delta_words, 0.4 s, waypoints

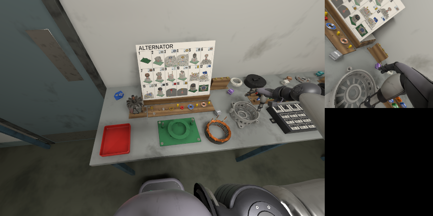R 474 482 385, -1 100 2, -18 -2 98, 81, tips 13 -11 103, 20 89 104, 5 90 105, -8 34 56. Base. Head -6 54. Camera 612, 0 81 58, 100 0 0

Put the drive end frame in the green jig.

R right 5 down 2 near 5 tipnear 1 cw 1 tipright 1t500500500r500500500 B500500500
